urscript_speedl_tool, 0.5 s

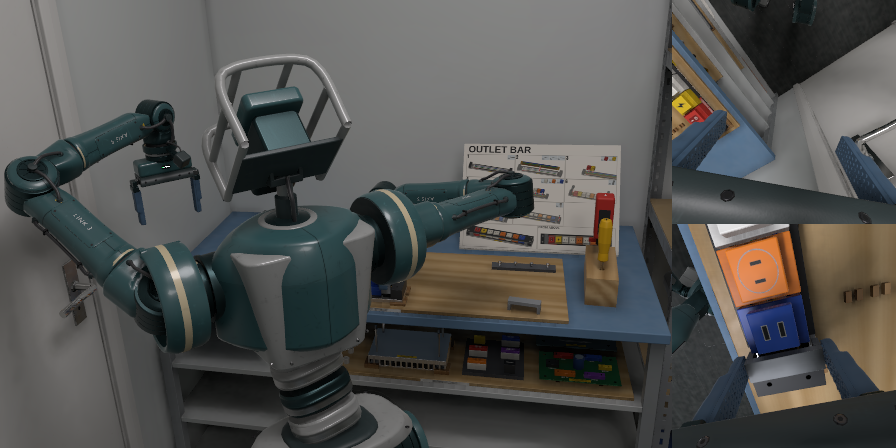R 77 774 1547, 1 100 0, 24 0 97, 72. L -383 521 1401, 0 100 0, -87 0 -49, 110. Base. Camera 836, -2 38 93, 100 6 0

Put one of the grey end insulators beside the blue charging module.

speedl(in_tool([-0.001, 0.001, 0.009, 0.00, 0.00, 0.00]), a=5) # right
rq_move(110) # right
speedl(in_tool([0.000, 0.000, 0.000, 0.00, 0.00, 0.00]), a=5) # left
rq_move(0) # left
set_base([0.000, 0.000, 0.000])
